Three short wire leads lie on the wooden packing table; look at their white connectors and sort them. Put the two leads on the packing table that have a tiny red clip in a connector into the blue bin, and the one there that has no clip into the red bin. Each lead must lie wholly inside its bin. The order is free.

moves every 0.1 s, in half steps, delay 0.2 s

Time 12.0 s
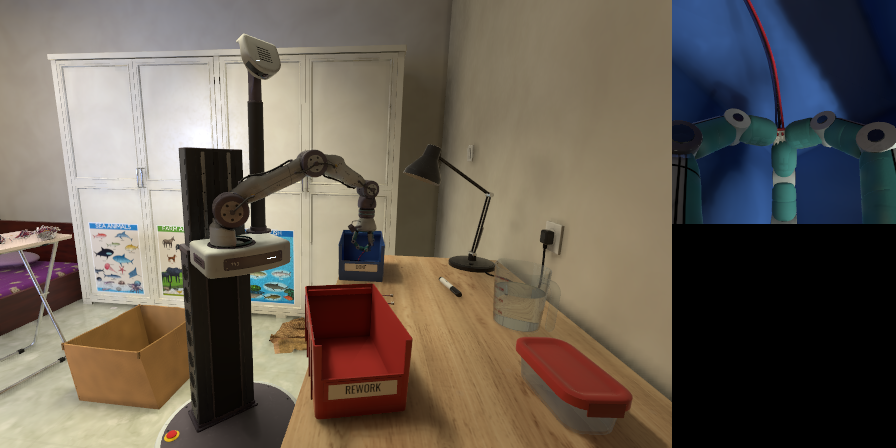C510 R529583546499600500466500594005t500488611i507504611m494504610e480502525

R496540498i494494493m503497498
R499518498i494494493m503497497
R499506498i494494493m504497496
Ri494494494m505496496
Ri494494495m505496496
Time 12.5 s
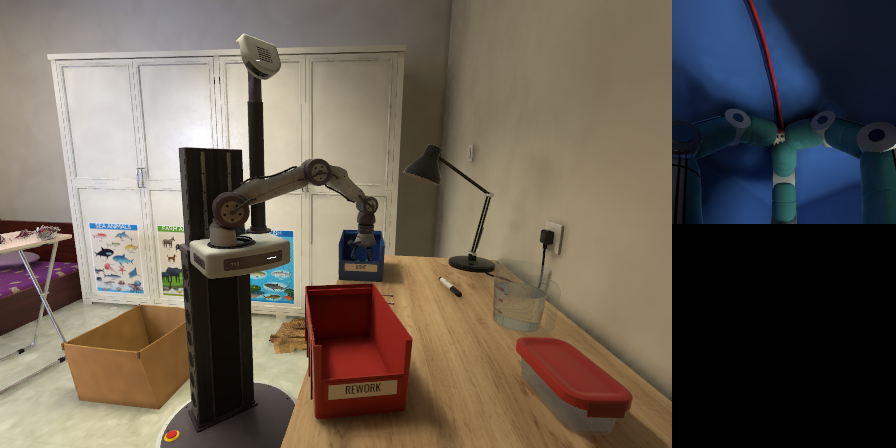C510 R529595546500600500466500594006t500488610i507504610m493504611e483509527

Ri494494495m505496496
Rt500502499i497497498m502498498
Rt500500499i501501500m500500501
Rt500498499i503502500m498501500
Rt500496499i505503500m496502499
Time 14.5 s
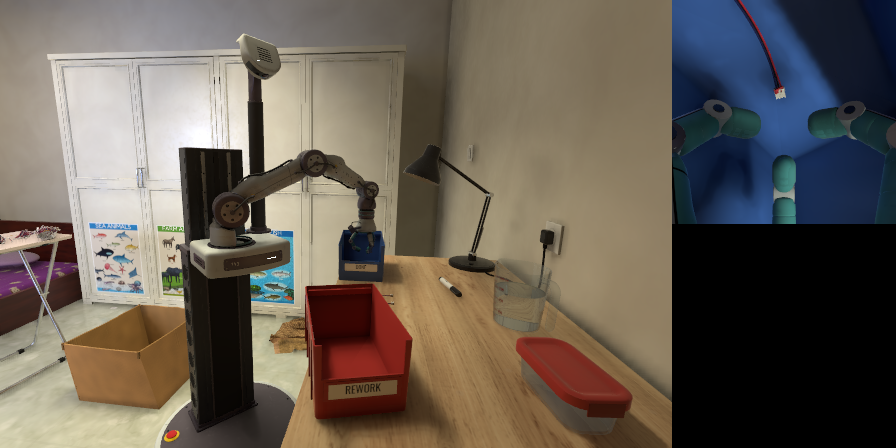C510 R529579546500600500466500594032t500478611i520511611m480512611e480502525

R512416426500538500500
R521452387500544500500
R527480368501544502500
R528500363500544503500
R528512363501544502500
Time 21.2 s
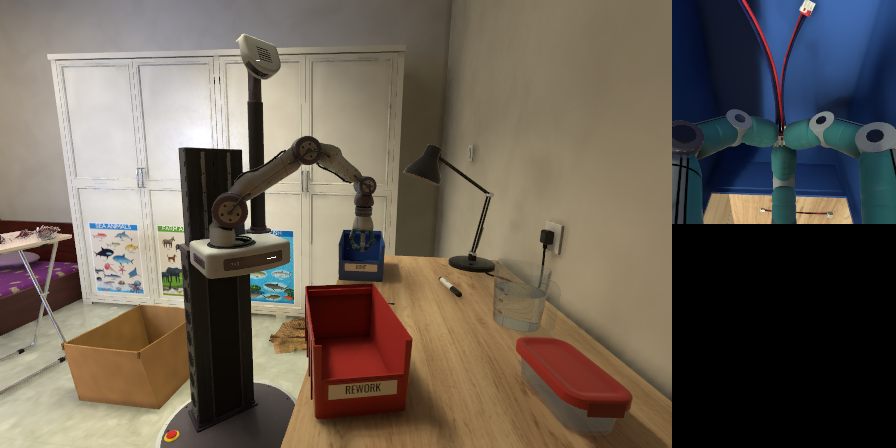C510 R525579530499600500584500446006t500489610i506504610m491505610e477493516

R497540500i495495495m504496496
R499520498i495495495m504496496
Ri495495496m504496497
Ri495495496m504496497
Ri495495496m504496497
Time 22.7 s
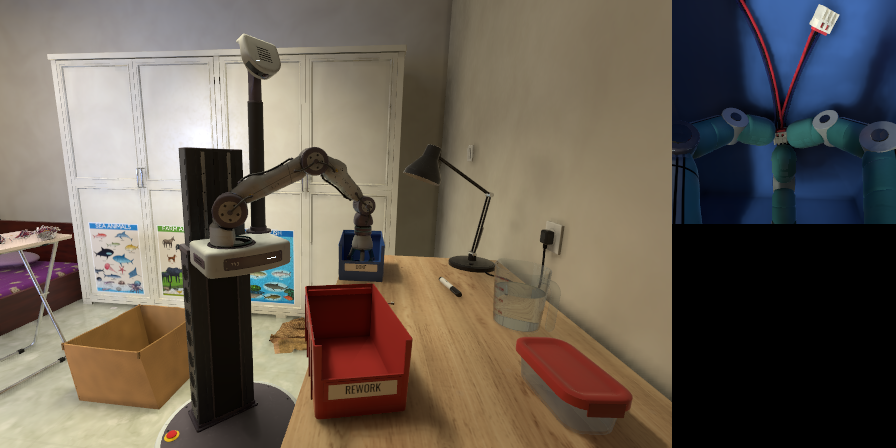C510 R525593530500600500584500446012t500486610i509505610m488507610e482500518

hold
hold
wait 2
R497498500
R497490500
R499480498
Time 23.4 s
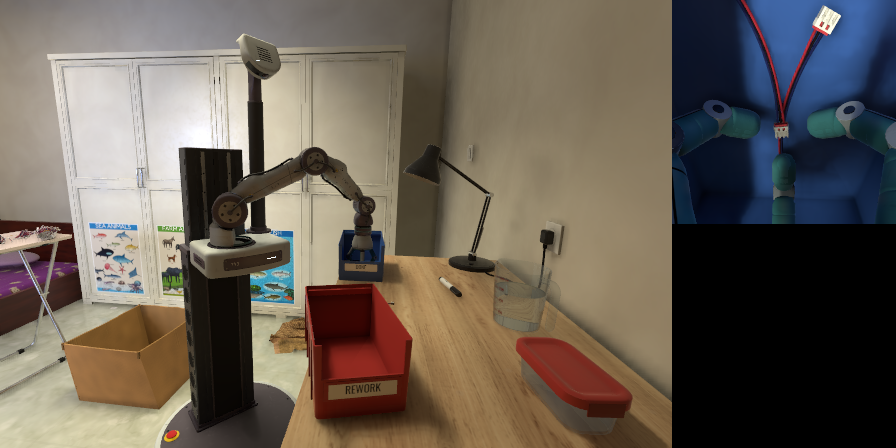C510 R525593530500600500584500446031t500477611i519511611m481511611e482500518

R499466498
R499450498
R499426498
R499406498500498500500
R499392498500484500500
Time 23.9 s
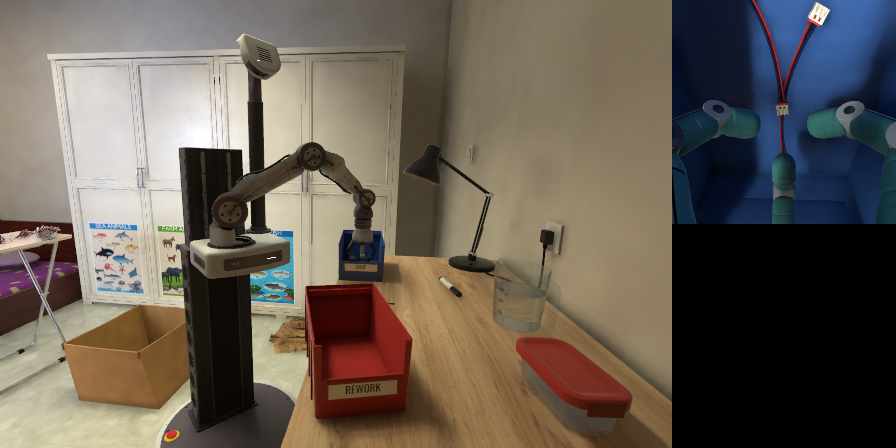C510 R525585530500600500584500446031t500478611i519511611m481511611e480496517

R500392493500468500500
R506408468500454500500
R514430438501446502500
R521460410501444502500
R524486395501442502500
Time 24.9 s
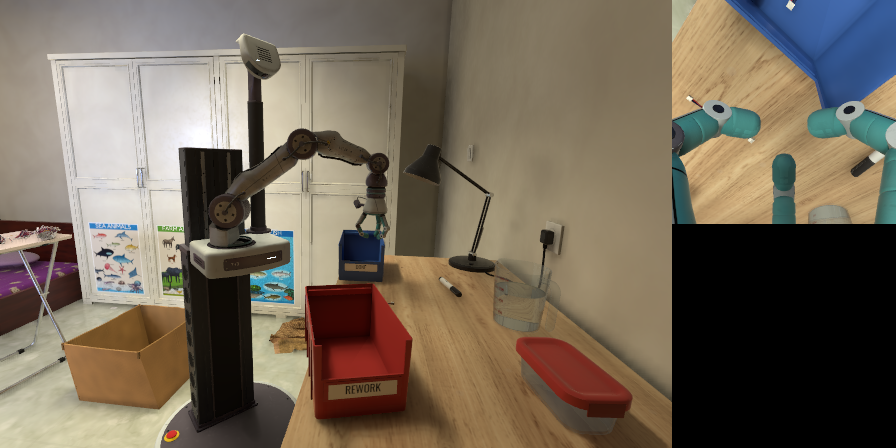C510 R533559500500600500599500517031t500478611i519511611m481511611e476488502

R521560407502442499500
R522568412502442499500
R520572416502444499500
R517574423502446499500
R514574435500452497500
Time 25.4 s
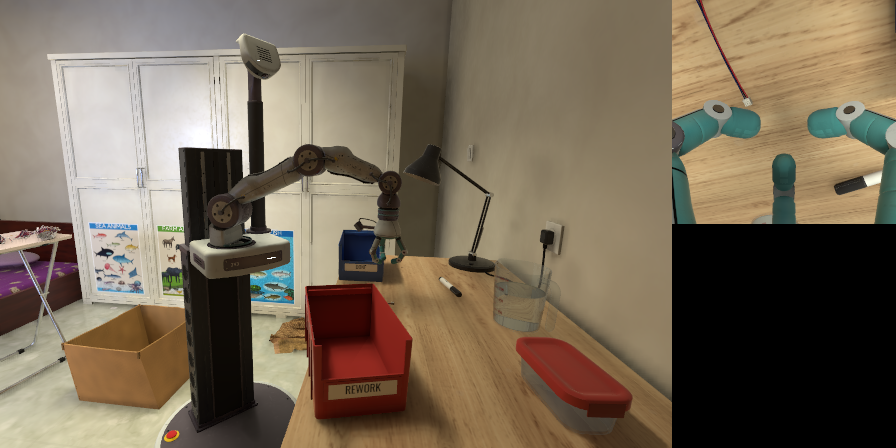C510 R538572476499600500578501563031t500478611i519511611m481511611e483500489

R508568457500470497500
R503556480
R501534494
hold
hold
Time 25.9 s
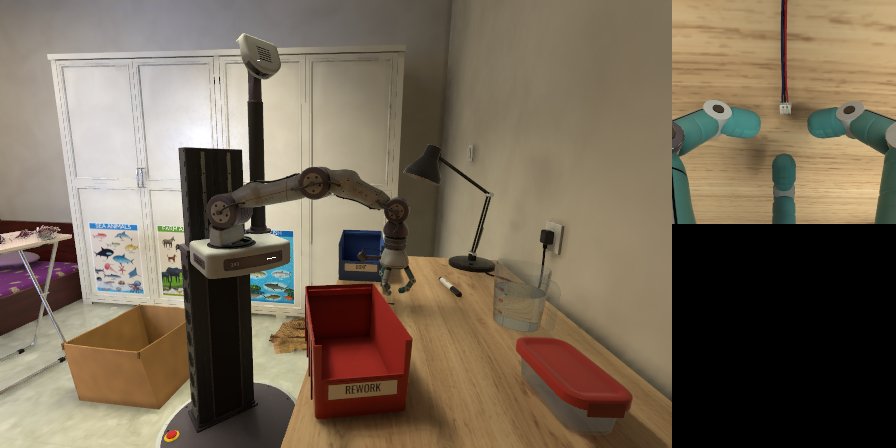C510 R541589465500600500558500581031t500478611i519511611m481511611e488514481

R497498500
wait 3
R497498502
R495498504
hold
hold
R498498501
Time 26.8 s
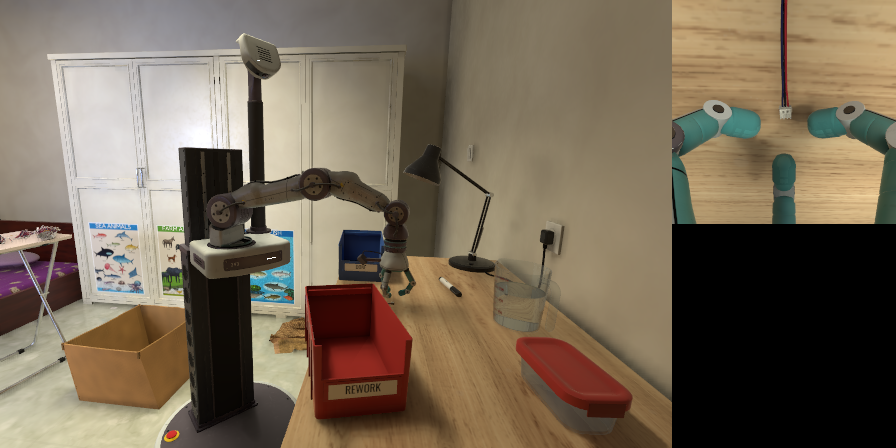C510 R541589465500600500558500581031t500478611i519511611m481511611e488515481

hold
R498506501500498500500t500507500i495497500m504498500
R497522500500496500500
R498532501500494500500m504497500
R498530501t500503500i495497500m504497500
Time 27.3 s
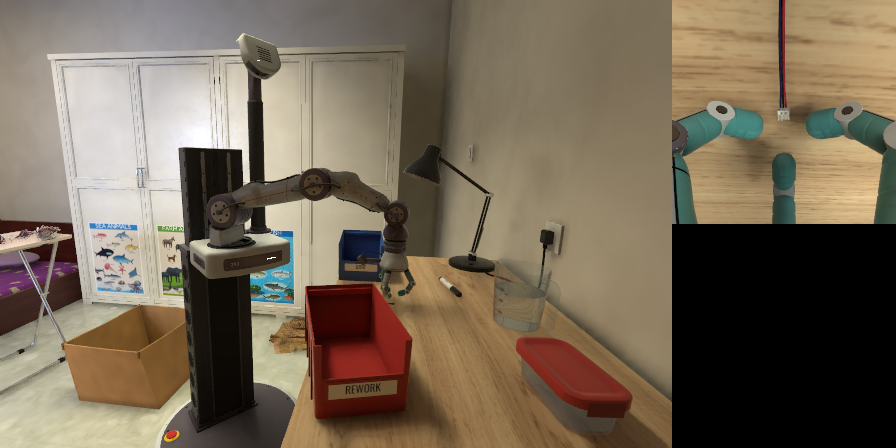C510 R541590465500600500558500582026t500481611i517510612m483510611e489515481

R498524501500496500500t500503500i495497500m504497500
R497516500t500503500i495497500m504497500
R497510500t500504500i495497500m505497500
Rt500504500i495497500
Rt500504500i496497500m504498500
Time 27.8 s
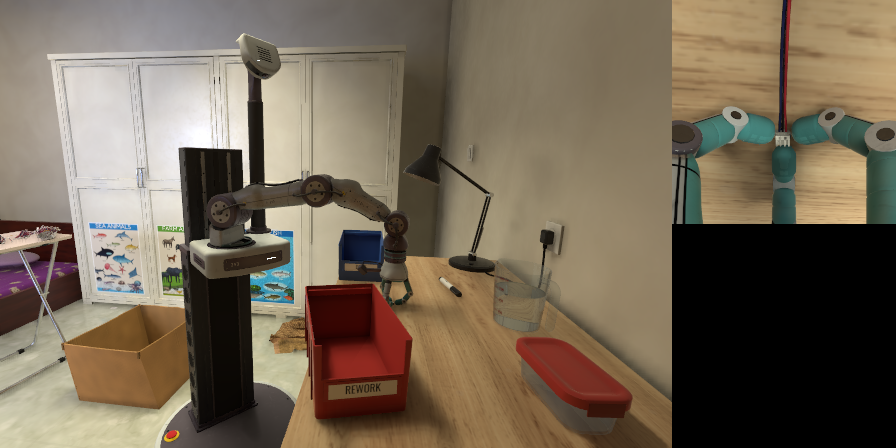C510 R542597465499600500555500584012t500487611i510506611m489506611e490520480

Rt500500499i499499499m502499499
Rt500502497i496498496m504497496
Rt500504496i493496494m507496494
R497498500
R497490500m506496496
R497476500
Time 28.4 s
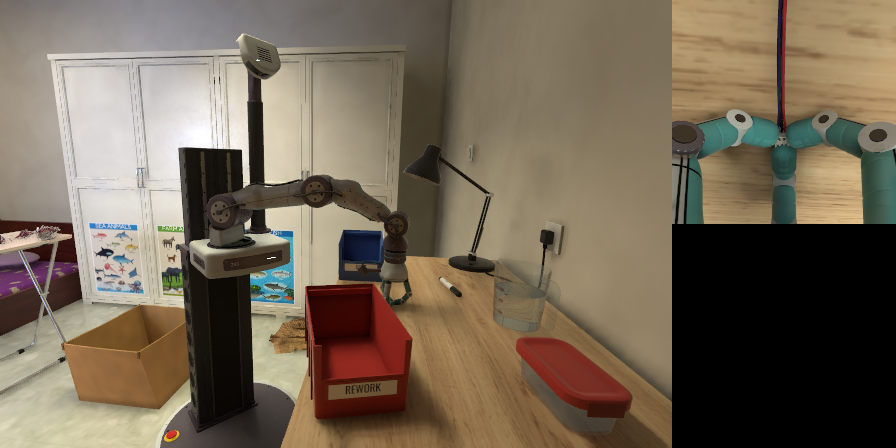C510 R542597465500600500555500584006t500489610i508504610m491505610e490520480

R497458500
R495438494500504497500
R491416482499508496500
R483402460498516491500
R478394437496524485500
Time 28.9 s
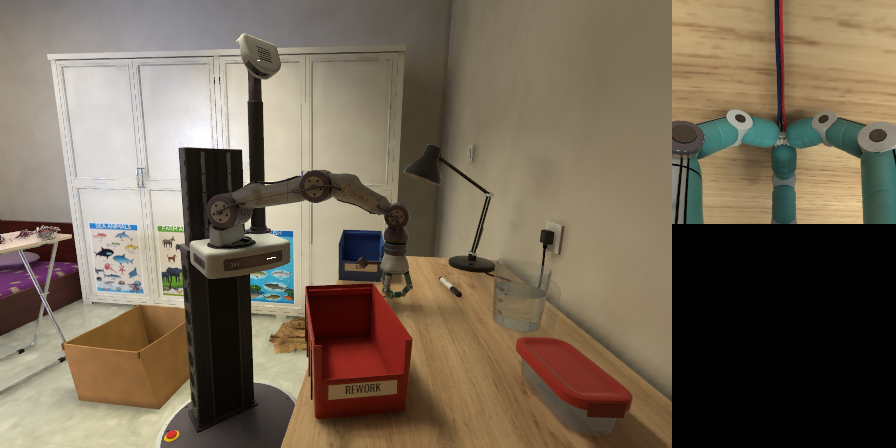C510 R542590465500600500556500583006t500489610i508504610m492505610e488515480

R471392420494532482500
R469392414493536480500
R467394412493536480500
R468398409493536480500
R466408401493534480500
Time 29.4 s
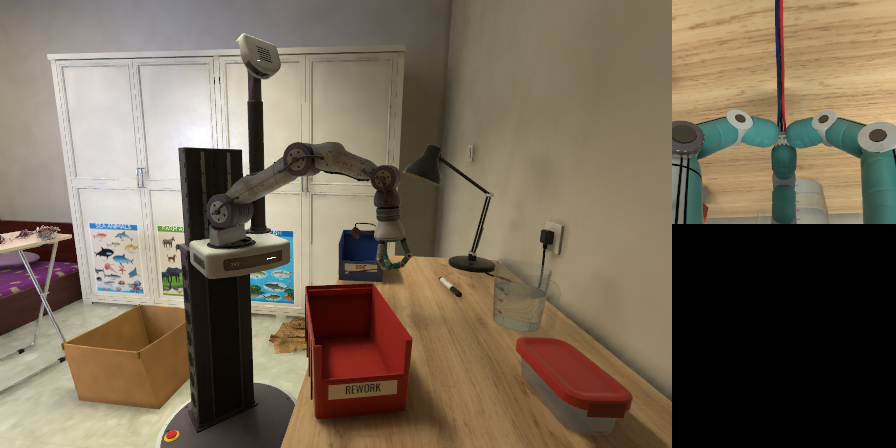C510 R537564449512599495572495569006t500489610i508504610m492505610e478498475

R464420390491534482500
R460438378491534482500
R456458371490536480500
R454476367489536481500
R453490366489534481500
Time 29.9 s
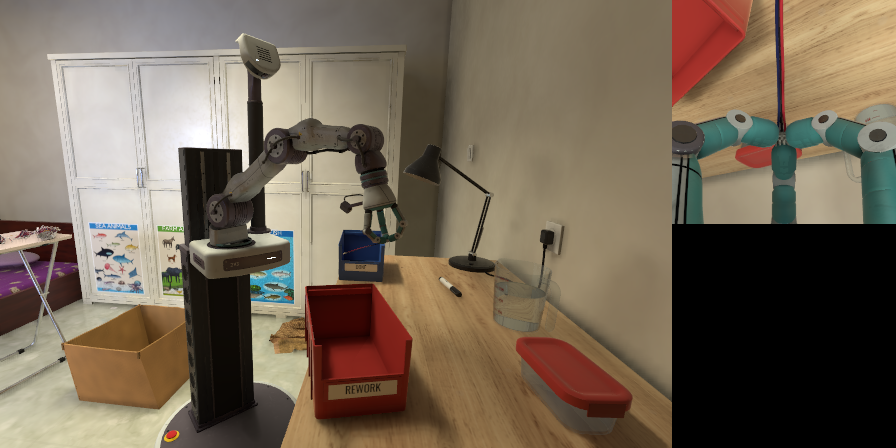C510 R529542424525595482588485545006t500489610i508504610m492505610e468492467

R456502371487532482500
R459512384488528484500
R468526409492522489500
R479542441
R486542468
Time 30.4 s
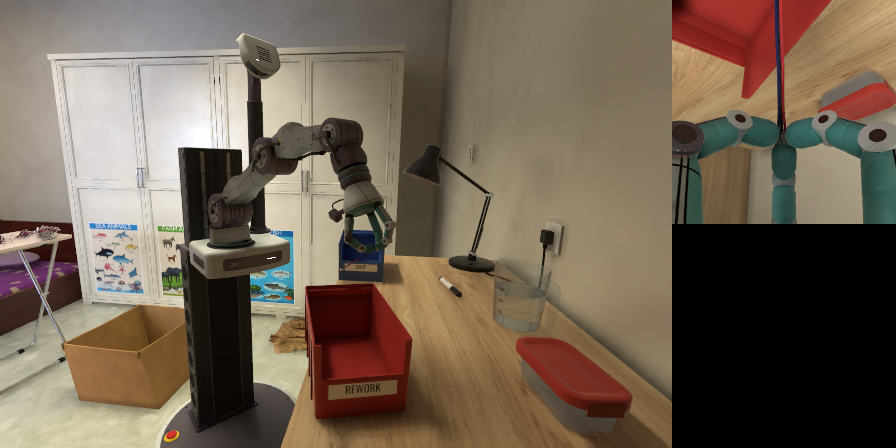C510 R520540392531589466594475521006t500489610i508504610m492505610e464499454

R490524487
hold
R497498500499500498500
hold
hold
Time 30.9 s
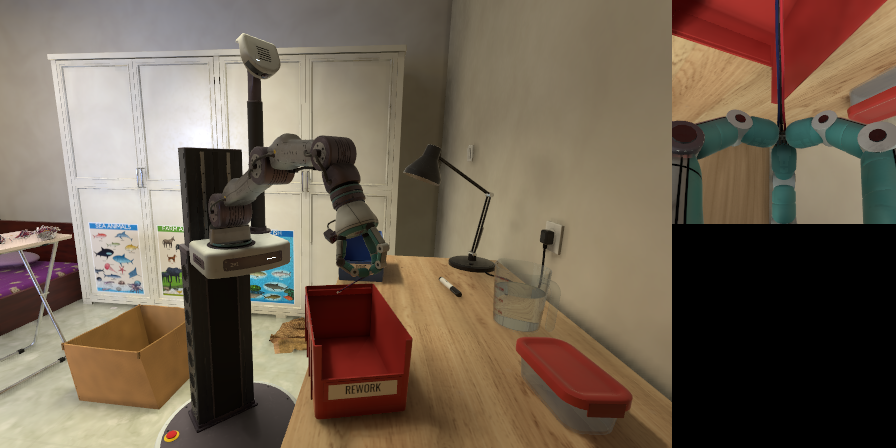C510 R517547384531587462595473516006t500489610i508504610m492505610e463503450

R490516500502500503500
R486534501505500506500
R484558499508500507500
R487576500508500507500t500504498i494495495m505496497
R490596500508500507500i494495495m505496497
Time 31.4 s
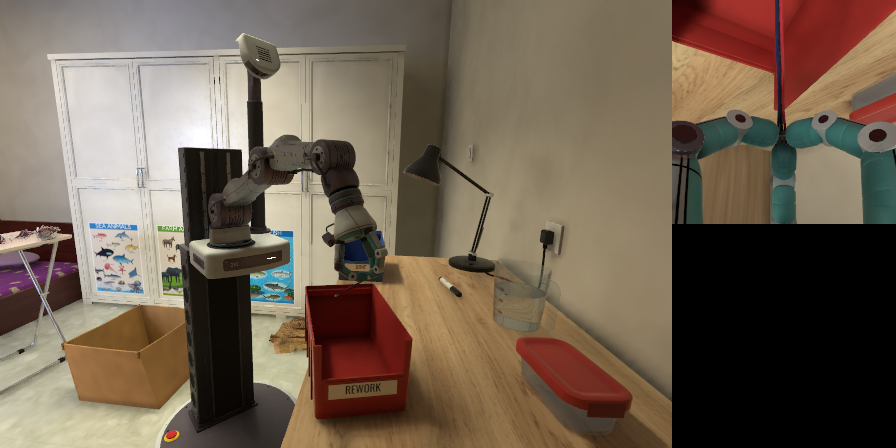C510 R516550384530588464595474516006t500489610i508504610m492505610e463504449

R493608500506500505500i494495495m505496496
R497612500506500505500i494495495m505496496
R497608500505500504500i494495495m505496496
R497596500505500504500i494495495m505496496
R496578501i494495495m505496496
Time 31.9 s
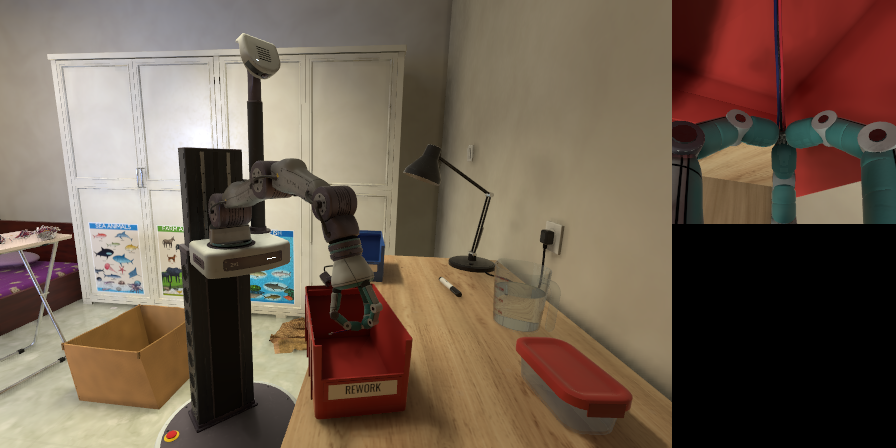C510 R514574384525592469597479514006t500489610i508504610m492505610e465513446

R498556501501500502500i494495495m505496496
R498538501501500502500i494495495m505496496
R498518501i494495495m505496496
R497506500i494495495m505495496
Ri495495495m505495496
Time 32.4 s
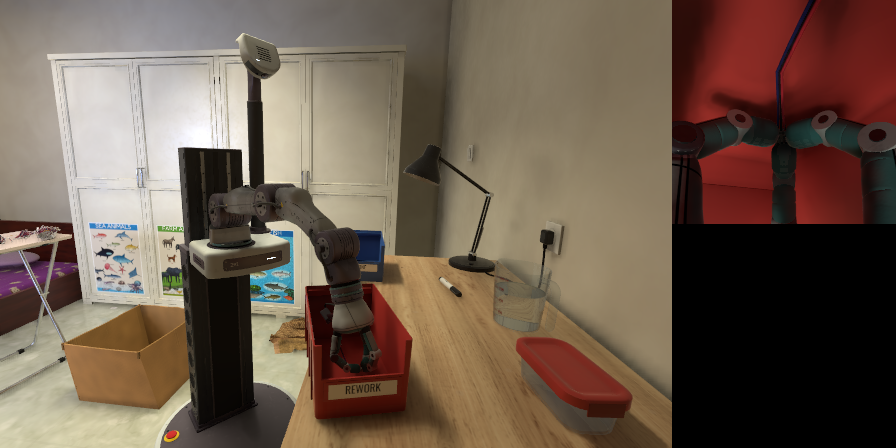C510 R515593384522593472597481514006t500489611i507504610m492505610e467525443

Ri495495495m505495496
Ri495495495m505495495
Rt500502499i497497498m503498498
Rt500501500i499500500m501500500
Rt500498500i502501500m498501500
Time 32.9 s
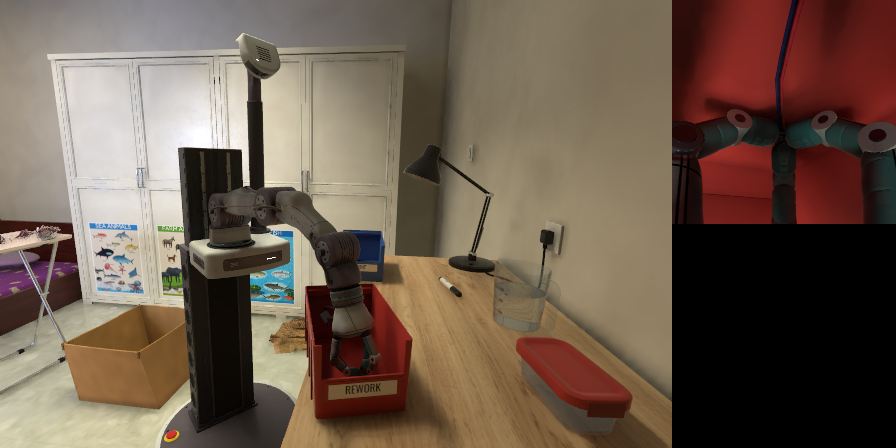C510 R515594384522593472597481514006t500489611i507504610m492505611e467526443

Rt500495500i504502500m496502500
Rt500489500i511506500m490506500
Ri510506500m490506500
hold
hold
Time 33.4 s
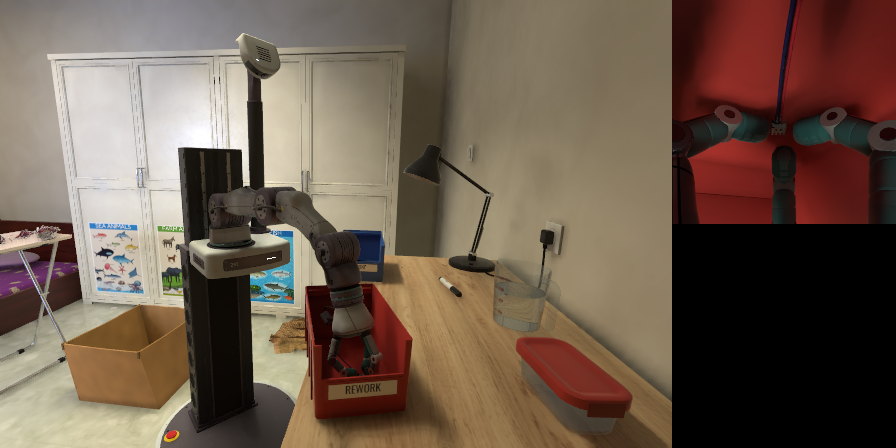C510 R515594384522593472597481514021t500481611i514508610m486508611e467526443

hold
Ri501501500
R497494502
R497486502
R497472500
R497456500499500498500
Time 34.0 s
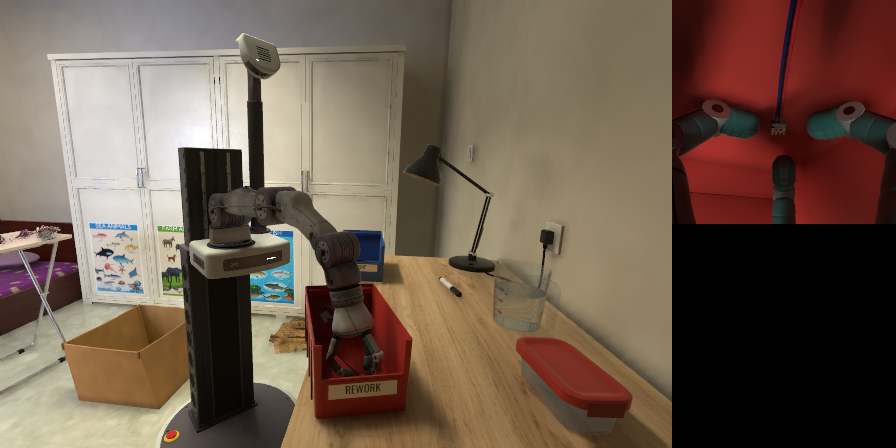C510 R515593384522593472597481514032t500477611i519511610m480511611e467526443

R497434500498500497500
R497412502495500496500
R497388502495500496500
R495372504495500496500
R485370516500500500500
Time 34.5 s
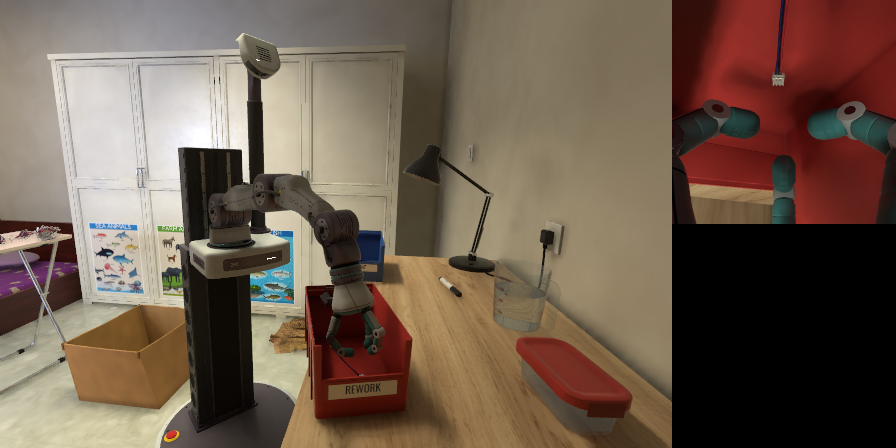C510 R515581384524593470597480514032t500477611i519511610m480511611e466517445

R464380542510500507500
R444400569520500517500
R431422588529500523500
R427438594532500526500
R431448588532500526500
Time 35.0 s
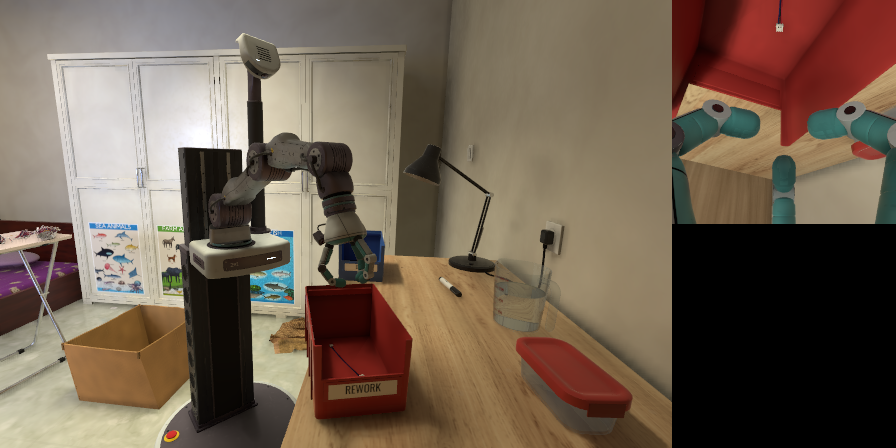C510 R509551391521594474598482513032t500477611i519511610m480511611e461499451

R440458574527500523500
R453468557522500516500
R469480538514500512500
hold
R494500505
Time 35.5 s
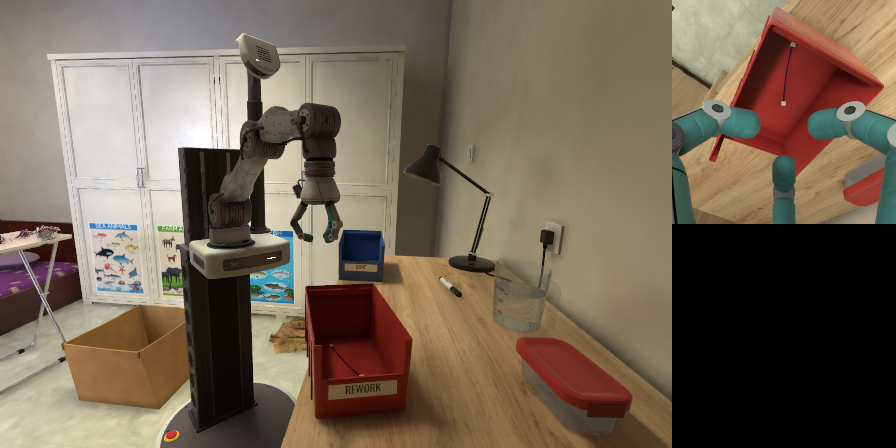C510 R493538411503600496599498511032t500477611i519511610m480511611e456488458

hold
R497500500501500502500
hold
hold
hold
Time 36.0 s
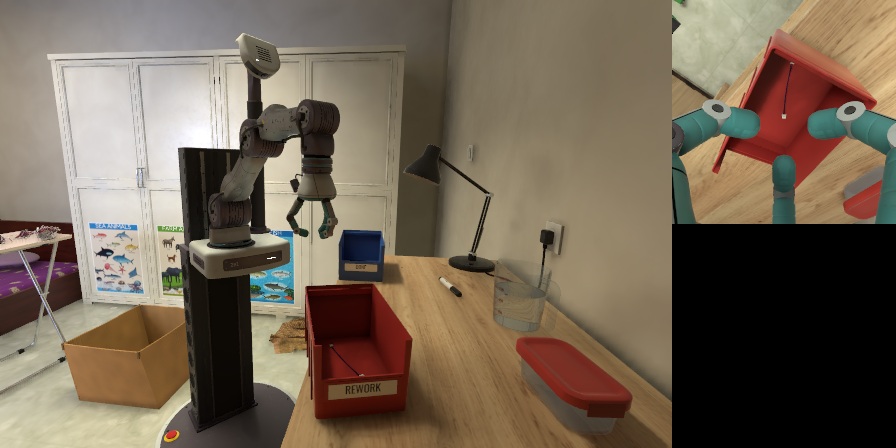C510 R492538414500600500599500511032t500477611i519511610m480511611e456488458

hold
hold
hold
hold
hold
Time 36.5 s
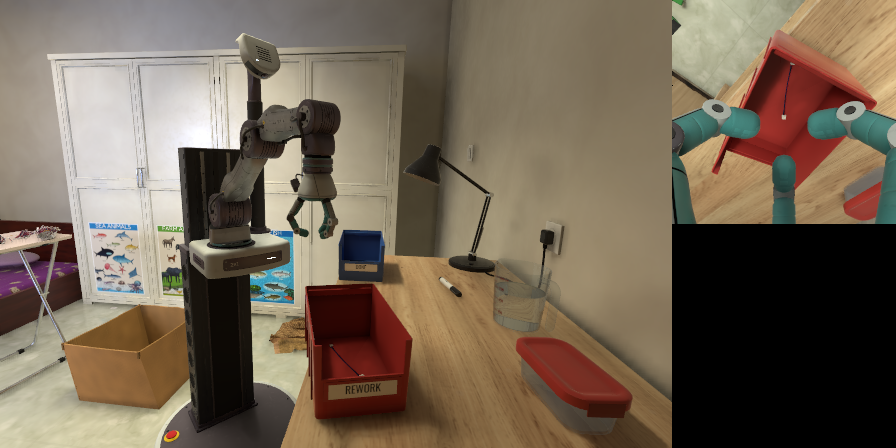C510 R492538414500600500599500511032t500477611i519511610m480511611e456488458

hold
hold
hold
hold
hold
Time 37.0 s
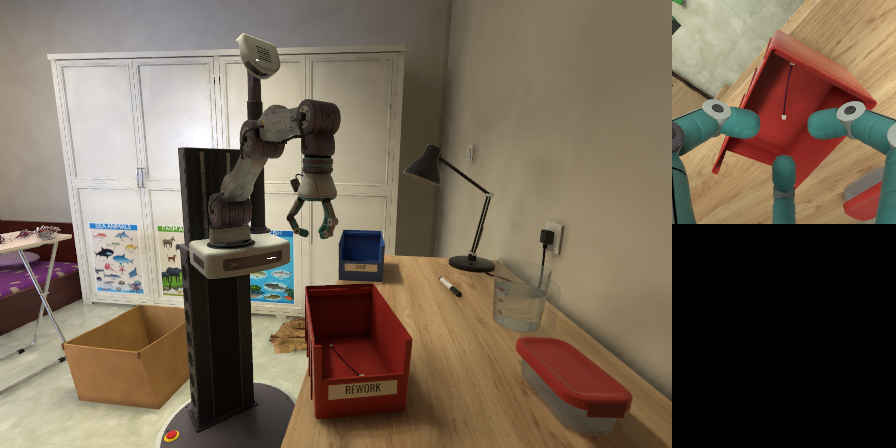C510 R492538414500600500599500511032t500477611i519511610m480511611e456488458

done
